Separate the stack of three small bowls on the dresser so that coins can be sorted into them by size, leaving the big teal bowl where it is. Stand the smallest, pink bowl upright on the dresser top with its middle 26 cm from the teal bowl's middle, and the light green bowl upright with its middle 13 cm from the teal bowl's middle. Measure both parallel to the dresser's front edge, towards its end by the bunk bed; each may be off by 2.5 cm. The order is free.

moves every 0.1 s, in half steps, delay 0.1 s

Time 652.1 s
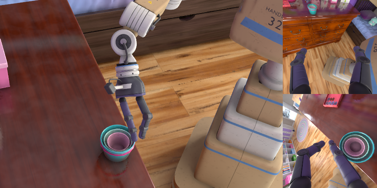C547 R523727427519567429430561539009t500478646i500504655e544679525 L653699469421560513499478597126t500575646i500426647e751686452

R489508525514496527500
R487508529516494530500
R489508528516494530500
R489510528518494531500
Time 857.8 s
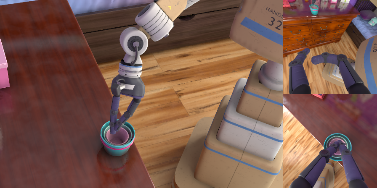C547 R516732434496586449412522543000t500520644i500530658e553675517 L653699470421560513499478597019t500471605i500435647e751686452

Rt500519485i500485499
Rt500517485i500483499
Rt500516485
Rt500517484i500483499 Lt500500501
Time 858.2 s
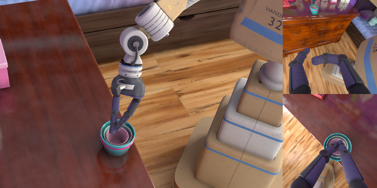C547 R516732434496586449412522543000t500519644i500531658e553675517 L653699470421560513499478597020t500472603i500435647e751686452

Rt500519482i500484499
Rt500518483i500485499 Lt500499502
Rt500515486i500486499
Rt500516484
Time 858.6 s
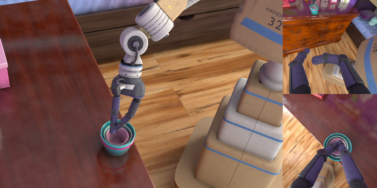C547 R516732434496586449412522543000t500519643i500530658e553675517 L653699470421560513499478597020t500471605i500435647e751686452

Rt500514485i500487499 Lt500501498
Ri500492500 Lt500501497
Rt500516484
Rt500515485i500493500
Rt500515485 Lt500500501
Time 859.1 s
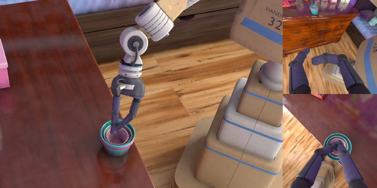C547 R516732434496586449412522543000t500517642i500528658e553675517 L653699470421560513499478597020t500472602i500435647e751686452

Rt500518482i500493500
Rt500515486i500494500 Lt500500502
Ri500488499
Rt500514488i500488499
Lt500499501
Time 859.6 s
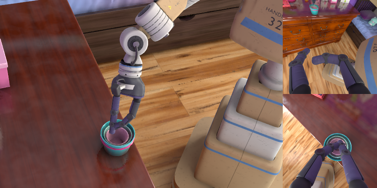C547 R516732434496586449412522543000t500520639i500530658e553675517 L653699470421560513499478597020t500472605i500435647e751686452

Lt500500498
Rt500513489i500490499
Ri500489500
hold
Rt500510491 Lt500500501
Rt500510491i500486499
